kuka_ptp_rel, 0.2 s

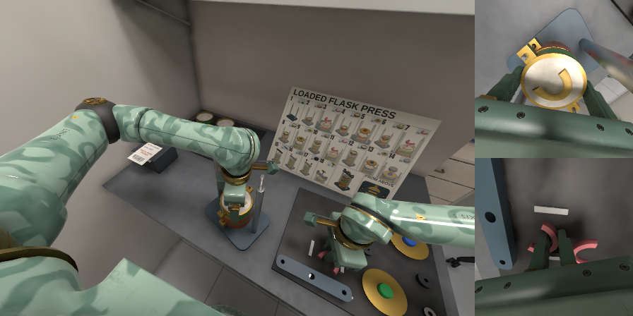R joints 96 33 -120 118 -127 76 -36, 364 -136 21, 0 -1 -100, 97 23 -1, 15. L joints 84 39 -92 123 110 -106 46, 371 134 96, 1 0 -100, -95 -31 -1, 92. Torso joints 359. Base. Camera 133 31 537, 64 27 -72, 39 -92 0

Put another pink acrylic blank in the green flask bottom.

R: PTP_REL {A1 0.04, A2 0.10, A3 -0.01, A4 0.21, A5 -0.27, A6 -0.05, A7 0.24}
R: GRIP(10.1)
L: GRIP(81.3)
